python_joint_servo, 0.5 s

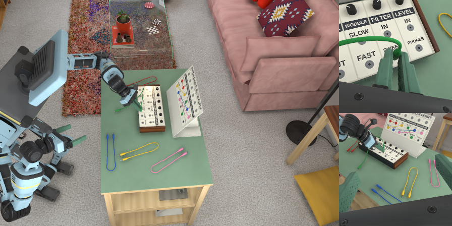R joints 85 43 -10 137 -94 73 -4, 439 -133 1112, 48 84 -27, 87 -40 29, 110. L joints 78 52 -41 120 -139 79 -137, 592 275 854, 69 -8 -72, -11 -99 0, 9. Torso joints 311. Base. Camera 971 -776 2350, -11 58 -81, 95 30 8
right.servo_j([1.480, 0.748, -0.176, 2.383, -1.640, 1.266, -0.067])
right.gripper.move(0.110)
left.servo_j([1.353, 0.912, -0.708, 2.091, -2.427, 1.381, -2.384])
left.gripper.move(0.009)
torso.move(0.311)
base.move(0.000, 0.000, 0.000)

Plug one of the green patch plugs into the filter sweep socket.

right.servo_j([1.482, 0.748, -0.177, 2.382, -1.640, 1.266, -0.066])
left.servo_j([1.337, 0.868, -0.712, 2.050, -2.468, 1.368, -2.400])
left.gripper.move(0.000)
